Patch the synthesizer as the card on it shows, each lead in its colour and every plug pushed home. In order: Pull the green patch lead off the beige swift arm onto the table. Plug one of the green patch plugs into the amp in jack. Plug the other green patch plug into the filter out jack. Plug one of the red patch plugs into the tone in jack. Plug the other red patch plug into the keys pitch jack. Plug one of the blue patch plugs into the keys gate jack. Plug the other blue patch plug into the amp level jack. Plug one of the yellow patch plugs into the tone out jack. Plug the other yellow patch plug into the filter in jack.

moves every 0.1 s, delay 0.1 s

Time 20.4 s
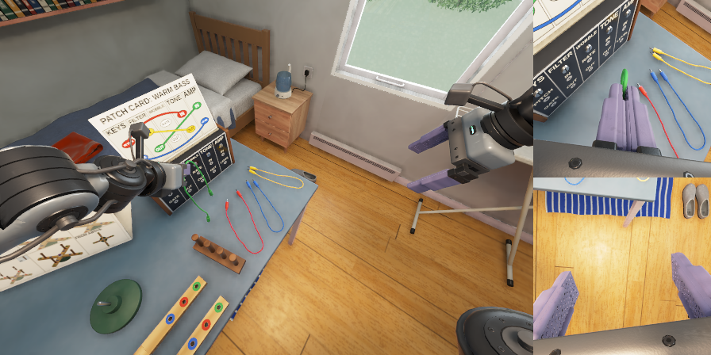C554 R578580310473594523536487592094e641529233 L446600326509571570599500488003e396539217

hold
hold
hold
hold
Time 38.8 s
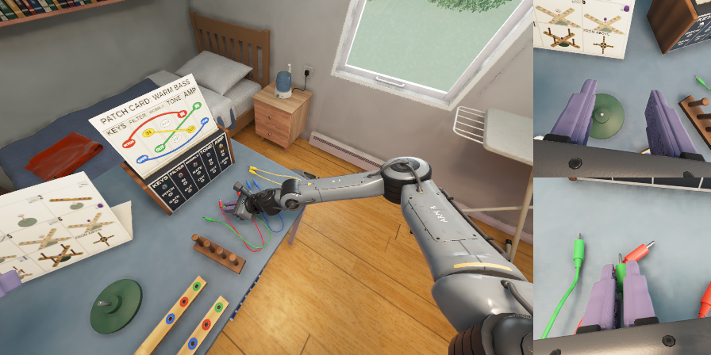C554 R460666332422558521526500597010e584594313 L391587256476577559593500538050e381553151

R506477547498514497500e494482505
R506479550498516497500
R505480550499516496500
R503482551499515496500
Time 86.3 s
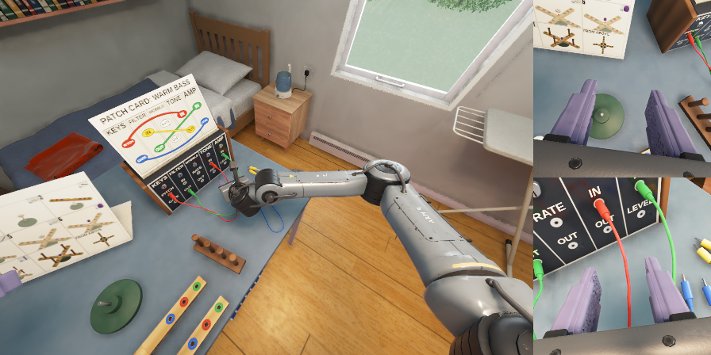C554 R466648351459556572587500549046e574598313 L391587256476577560593499538050e381554151

R536508514499506500500
R523506509500504500500
R512504505
hold
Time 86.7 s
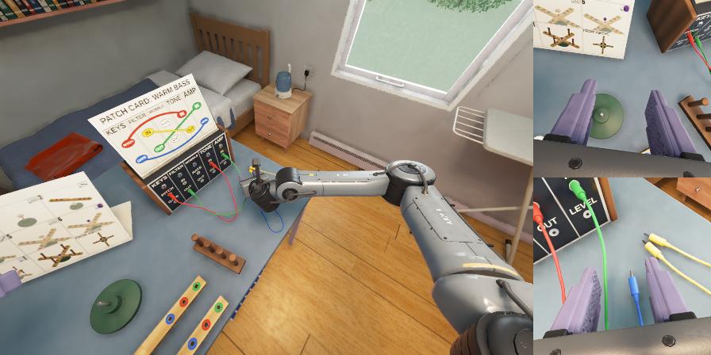C554 R482651357466556575591501541046e586597312 L391587256476577560593499538050e380554151

hold
hold
R500501500500499500476
R500501500500498500500
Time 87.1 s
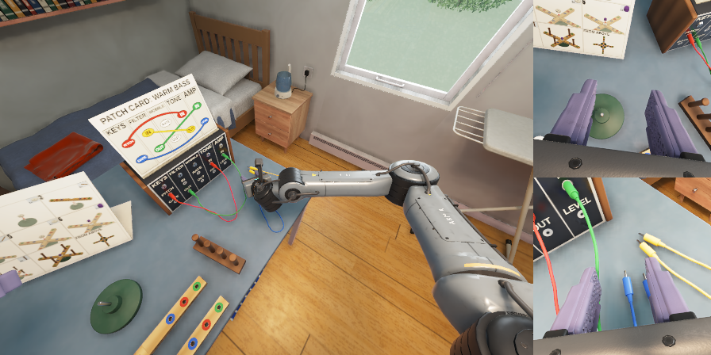C554 R483651357466556575591500541046e587597312 L391587256476577560593500538050e381554151

R500501501500497500500
R499502501501497500500
R499510503
R498518505500499500500
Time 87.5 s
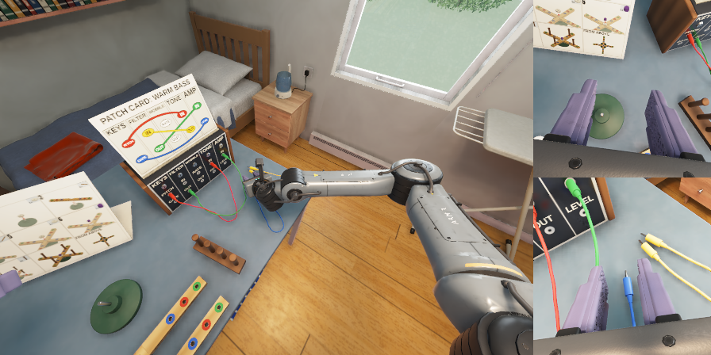C554 R483652358463556574589500545025e588595312 L391587256476577560593500538050e381554151

R496525506
R496528507
R496527507
R497524507
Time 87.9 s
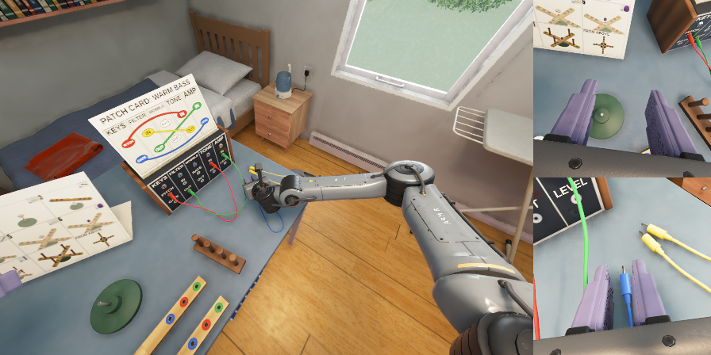C554 R481662360462556574589500545022e585598312 L391587256476577559593500538050e381554151

R498518505
R499512502e494500501
R499506501
hold
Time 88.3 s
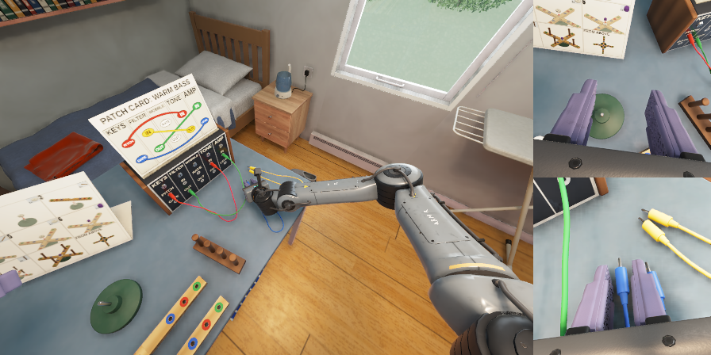C554 R480671363462556574589500545022e581600312 L391587256476577559593500538050e381553151

R499501500500500500478
hold
hold
hold
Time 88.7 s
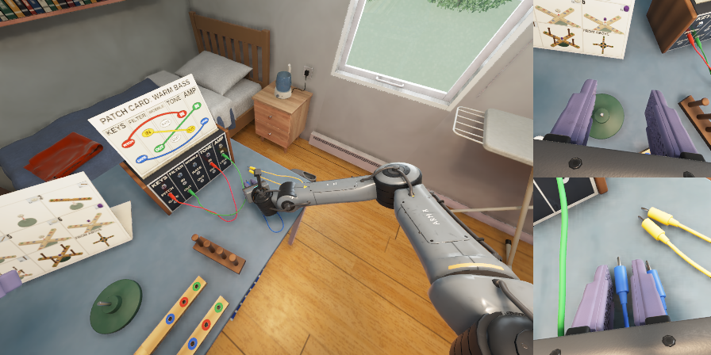C554 R480671362462556574589500546017e581599312 L391587256476577560593500538050e381554151

R501501501
hold
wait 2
R501494501
R501486500
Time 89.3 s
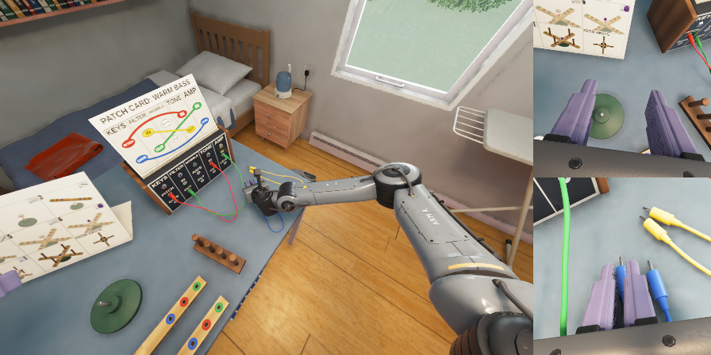C554 R480671362462556574589500546011e581599312 L391587256476577560593500538050e381554151

R500472499
R499461498
R493458495500498499500
R482461489500496499500
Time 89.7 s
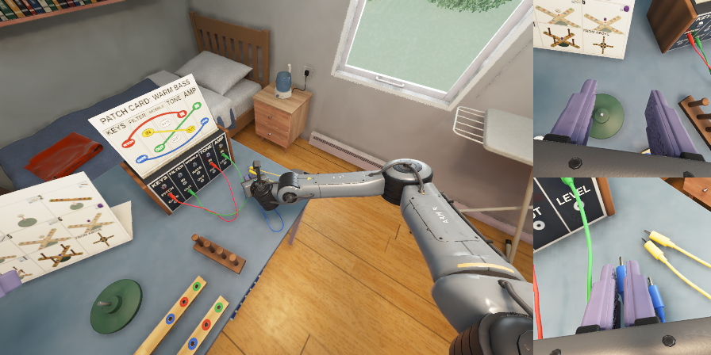C554 R480657362462556574589500546011e584596312 L391587256476577560593500538050e381554151

R468473482500493500500
R457487477499491500500
R453494475500490500500
R452494475500489501500
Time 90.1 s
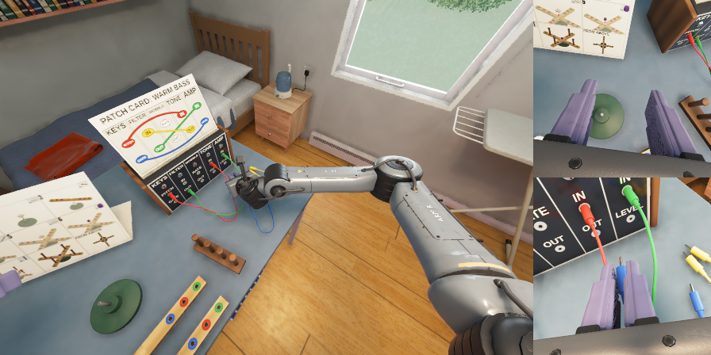C554 R464647353454556569583500556011e577595314 L391587256476577559593500538050e381553151

R452495474500488501500
R452495474500488500500e467495501
R453499474500489500500e465498498
R454503475500491500500e464502495
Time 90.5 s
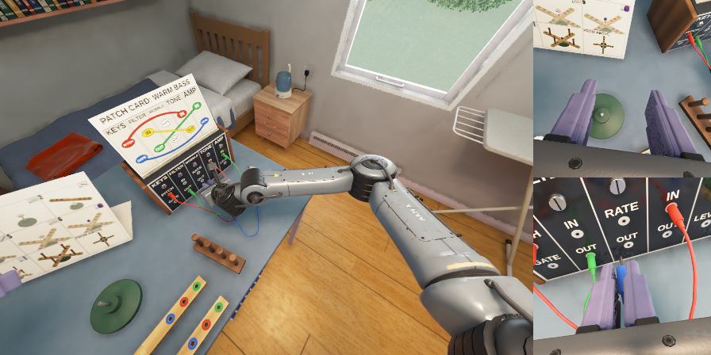C554 R443645342442556560572500570011e563595314 L391587256476577559593500538050e381553151

R461513479500493500500
R468521485500495501500
R481530492
R489533496500499500500
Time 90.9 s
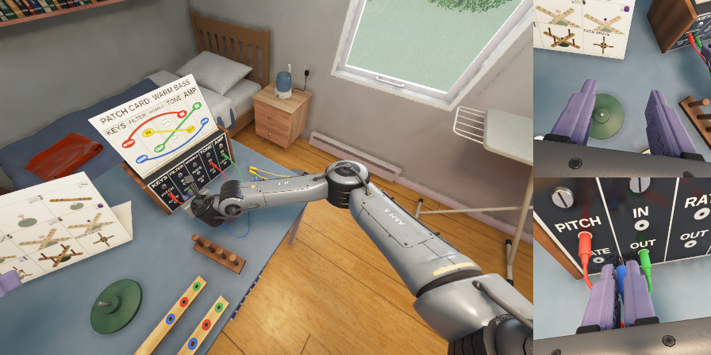C554 R426652333437556554565500576011e548597311 L391587256476577559593500538050e381553151

R488526494
R484514491
R484506493
R488503498
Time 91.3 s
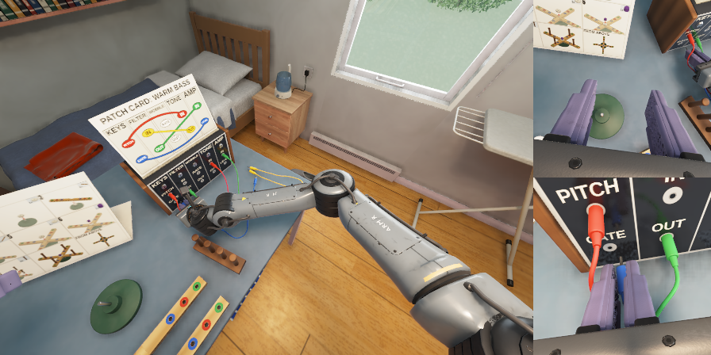C554 R420661331436556554564500576011e541601308 L391587256476577559593500538050e381553151

R493501500
hold
hold
R499500500
R497500501
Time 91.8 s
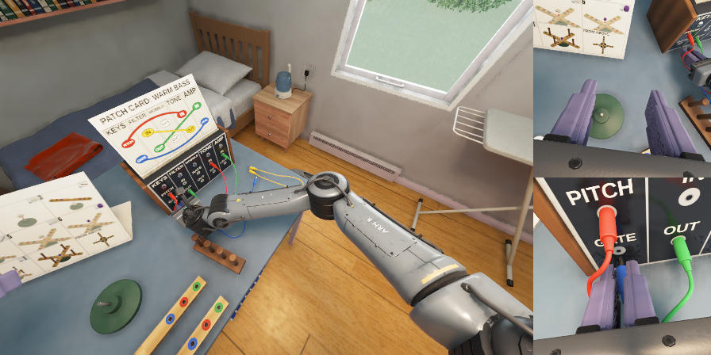C554 R418662331436556553564500577011e538602306 L391587256476577560593500538050e381554151

R496500501
R497499500
hold
R499500500
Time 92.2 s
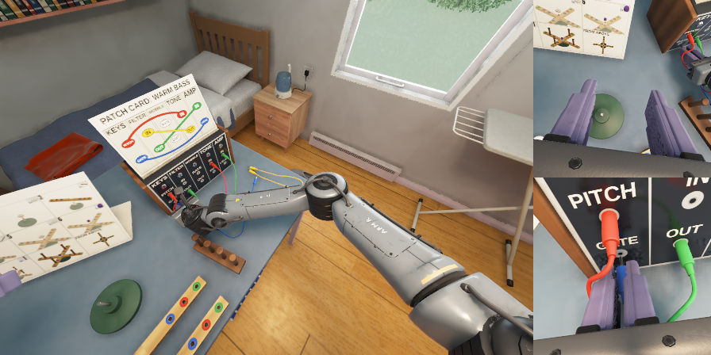C554 R417661331436556553564500577011e537602306 L391587256476577560593500538050e381554151

hold
hold
R497500502500501500500
R495501504
R495500504
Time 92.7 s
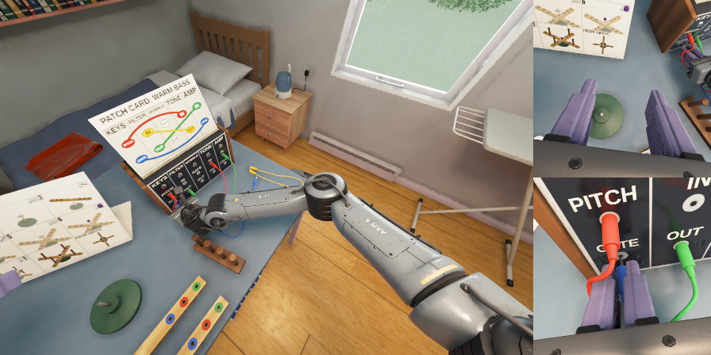C554 R416661331437556554565500576011e536602305 L391587256476577560593500538050e380554151

R495499505
R492498507
R491497509
R489497511
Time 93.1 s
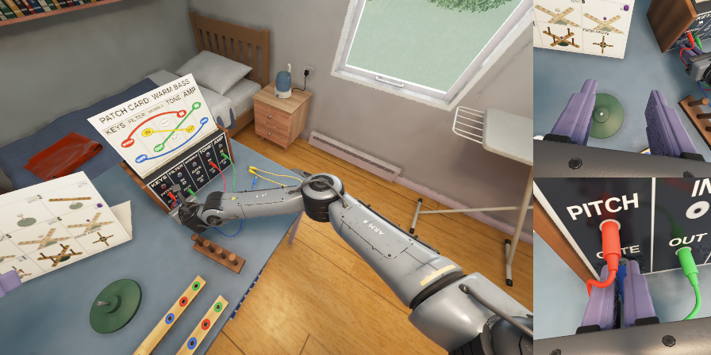C554 R414661333437557553565500576011e534601305 L391587256476577559593499538050e380553151

R488496512
R488497513
R488498513
R492499509
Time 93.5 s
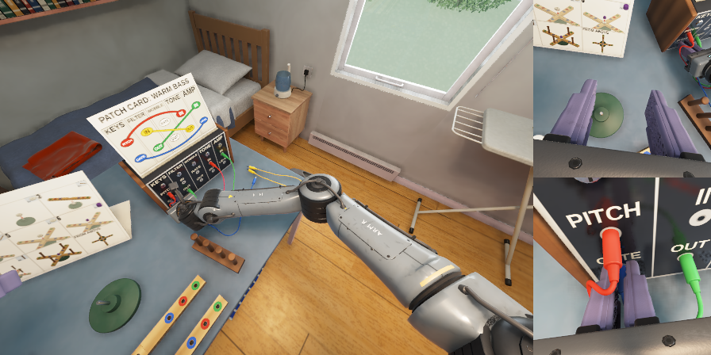C554 R413661334437557553564500576011e532601304 L391588256476577559593499538050e380553151

R495499505
R497499502
R499499500
R499499500
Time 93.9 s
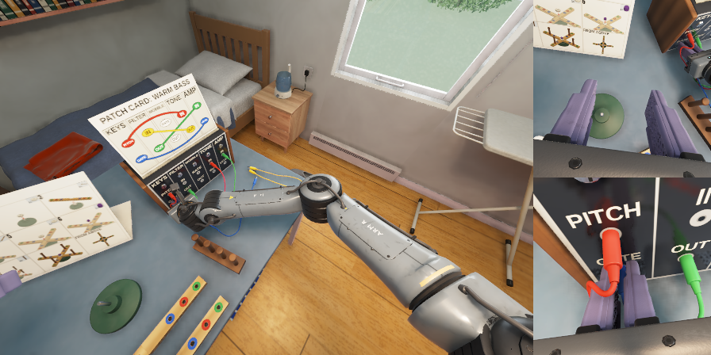C554 R413662334437557554565500576011e532601304 L391587256476577560593499538050e380554151

hold
hold
R499499500501500501510
R500499500501500501509
hold
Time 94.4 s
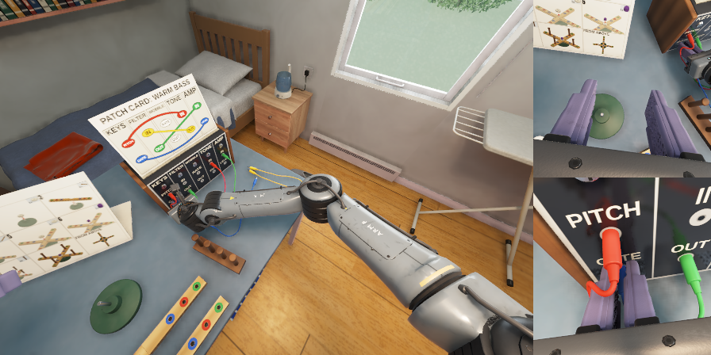C554 R413662334437556554565500576011e533601304 L391587256476577560593500538050e381554151

R500500500
hold
hold
R502500498
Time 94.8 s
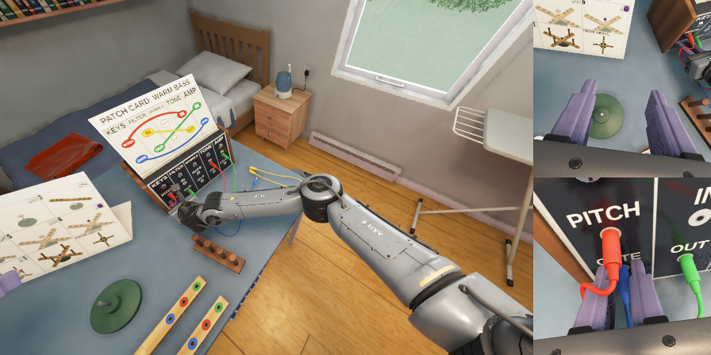C554 R413661334437555554565500576020e533601304 L391587256476577560593500538050e381554151

R507499495
R516494494
R526484495
R530473497
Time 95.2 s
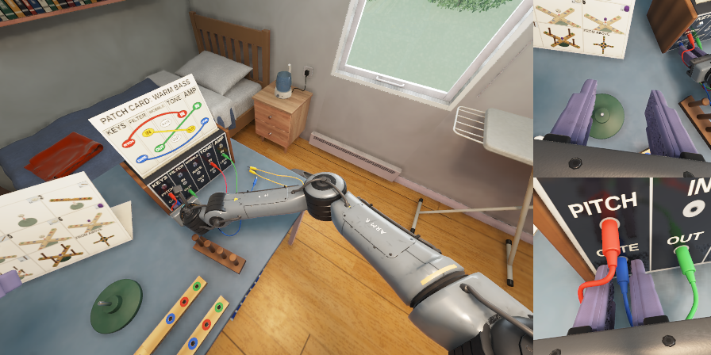C554 R417660332437555554565500576020e537601306 L391587256476577559593500538050e381554151

R527463498
R524465503500504500500
R525479511500511500500
R528492515499515500500
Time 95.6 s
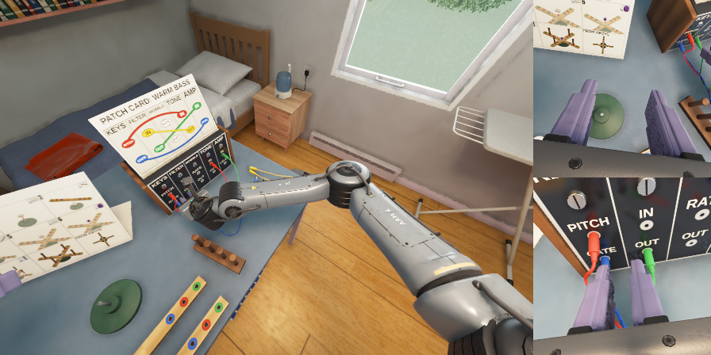C554 R429646332438555556567500574020e550597312 L391587256476577560593499538050e381554151

R531499517499517500500
R531501519500518500531
R530503518500518499500
R529504516500518499500
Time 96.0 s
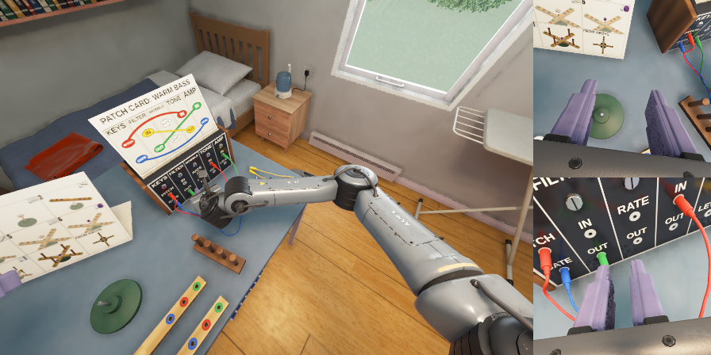C554 R443645339453556569583501556020e554601311 L391587256476577560593500538050e381554151

R528504515500518500500
R528504516500518500500
R529504516500518500500
R529505515500518500500
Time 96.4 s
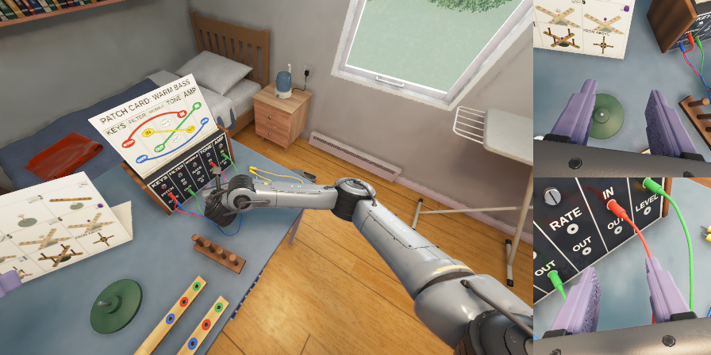C554 R456646346474556579595500531051e555610307 L391587256476577560593500538050e381554151

R528505514500518500500
R529505515500518500500
R532506516500518499500
R535508517500517499500
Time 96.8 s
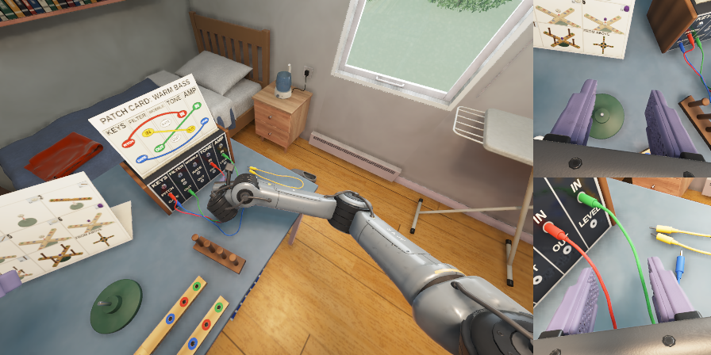C554 R469648353497556583600501503051e556619302 L391587256476577560593500538050e381554151

R535509518501516500500
R530508516501513500500
R521505510500508500500
R511503505500504500500
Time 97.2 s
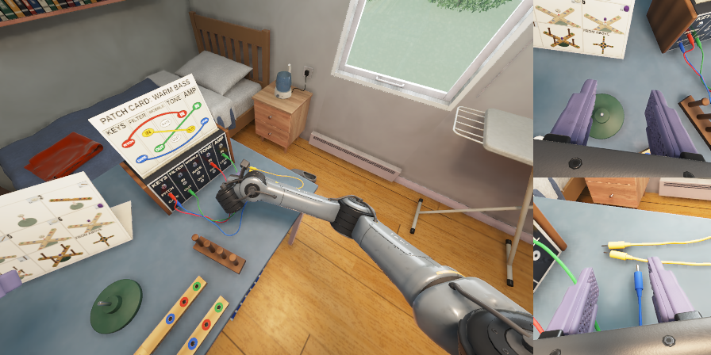C554 R484652360517556581598500480051e559622301 L391587256476577560593500538050e381554151

hold
hold
hold
hold
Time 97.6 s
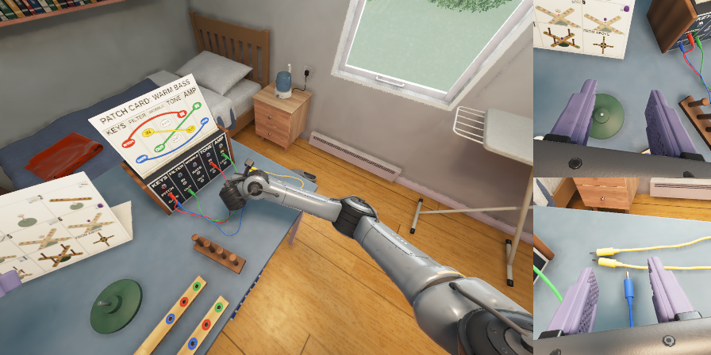C554 R486653362520556581597500476051e560623300 L391587256476577560593500538050e381554151

R500504500500499500472
R500508500500498500500
R500513502500498500500
R500517504
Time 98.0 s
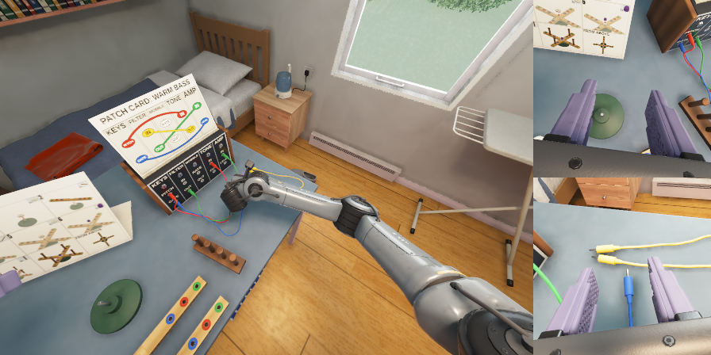C554 R486655362518556581598500478051e560622301 L391587256476577560593500538050e381554151

R501521506
R502524507
R502523507
R501520506
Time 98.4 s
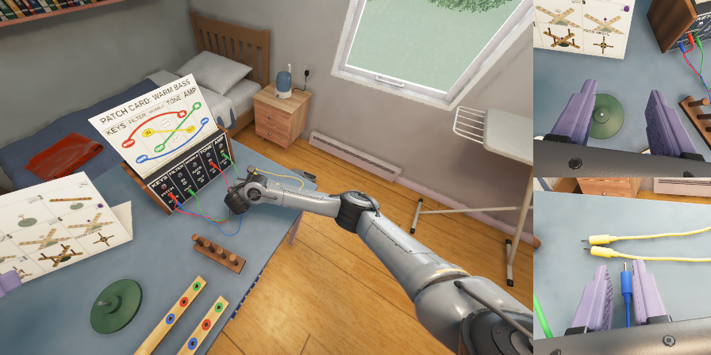C554 R487665365518556581598500478023e561619303 L391587256476577560593500538050e381554151

R501515504
R500510502
R500506501
hold
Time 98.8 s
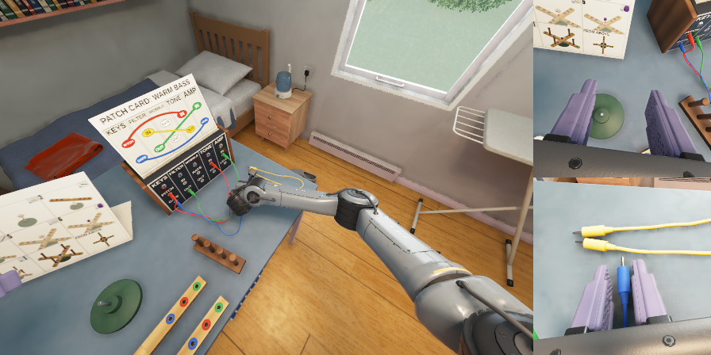C554 R487671366518556581598500478023e559617304 L391587256476577560593500538050e381553151

R500501500499499500477
hold
hold
hold
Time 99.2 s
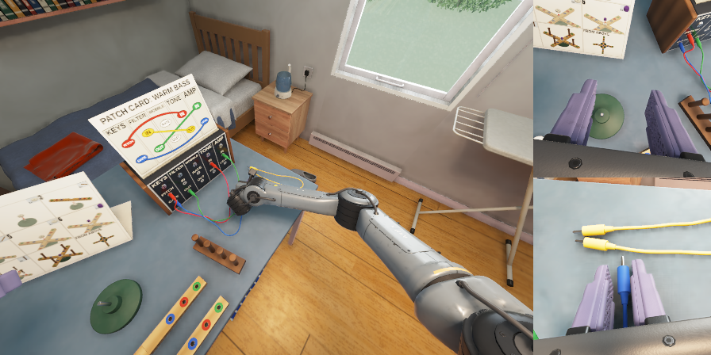C554 R487671366517556581598500479021e560617304 L391587256476577560593500538050e381554151

hold
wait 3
R500495499
R499487499
R497476501500496500500
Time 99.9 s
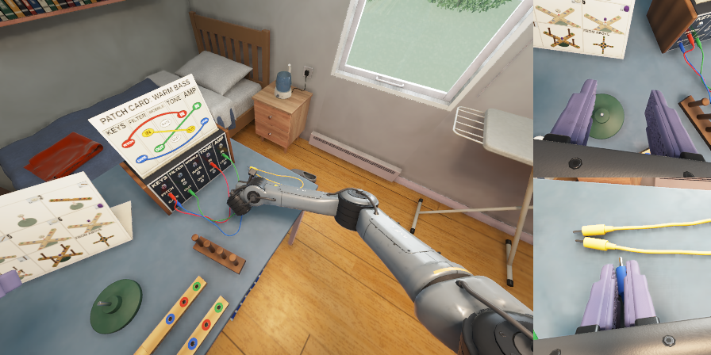C554 R487670366517556581598500479011e560617304 L391587256476577560593500538050e381554151

R494468503500492500500
R492463507501488500500
R490464510500484500500
R489471512500482500500
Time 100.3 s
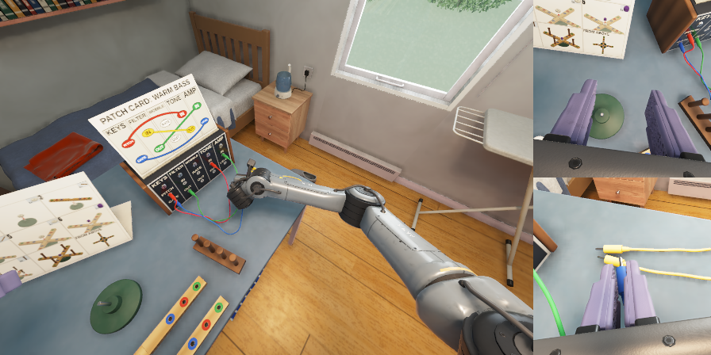C554 R485657367507556582600500491011e564614306 L391587256476577560593500538050e381554151

R488480512500482500500
R489488509500483500500
R491493507500483500500
R492496507499482500500
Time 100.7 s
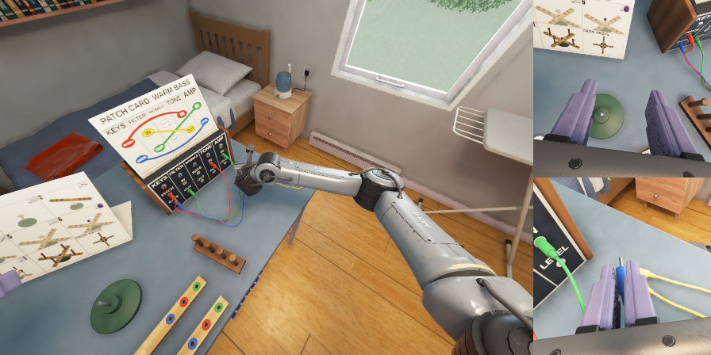C554 R480647372485556581598500518011e571602312 L391587256476577560593500538050e381554151

R491496508499482500500
R490497508500482500500
R490497508500482501500
R491498507500482501500
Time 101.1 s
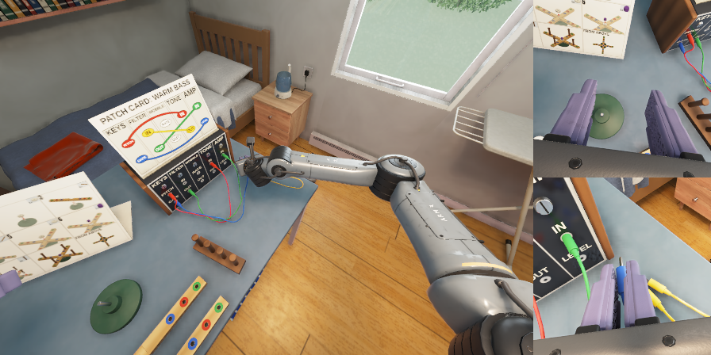C554 R476646376464557574590500544011e579594314 L391587256476577560593500538050e381554151

R491499508500482500500
R489501509500482500500
R488505511500483500500
R490514509500487500500
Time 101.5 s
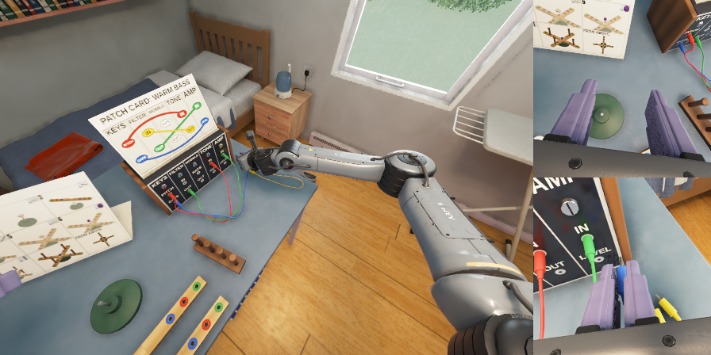C554 R471645379445557561574500567011e582591314 L391587256476577560593500538050e381554151

R492522506500492501500
R493530502
R492531500500499500500
R487523494
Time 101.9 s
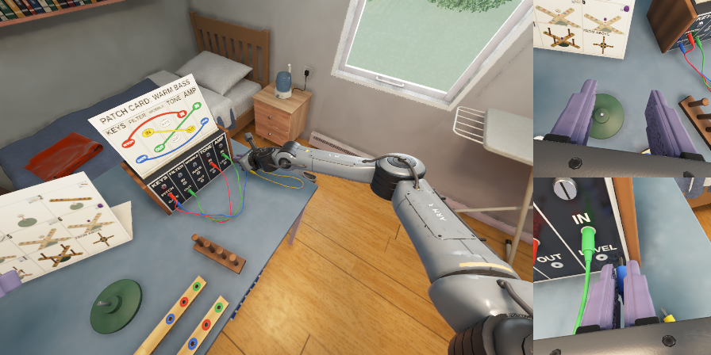C554 R467655382437556553564500576011e577594314 L391587256476577559593500538050e381553151

R484512490
R485505494
R488502499
R493500501
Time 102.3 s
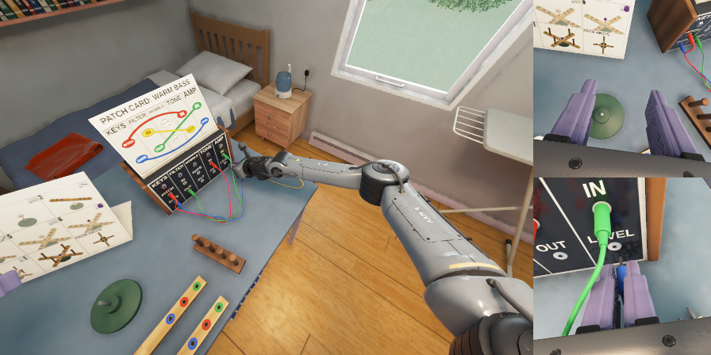C554 R462661380437556553564500577011e571598313 L391587256476577559593500538050e381553151

hold
hold
R498499502
R495499504500501500500
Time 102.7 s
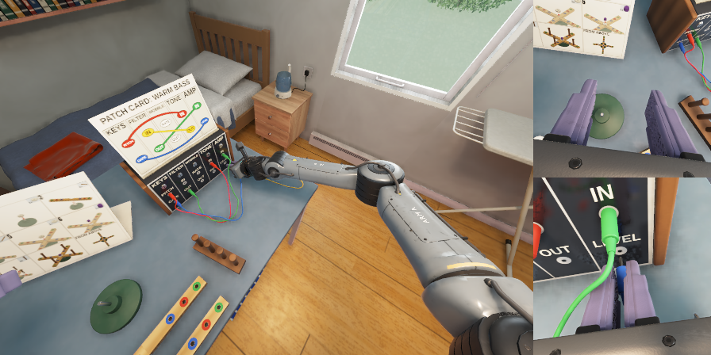C554 R459662380437557553564500577011e569599313 L391587256476577560593500538050e381554151

R494499505
R495499505
R494498505
R493497506
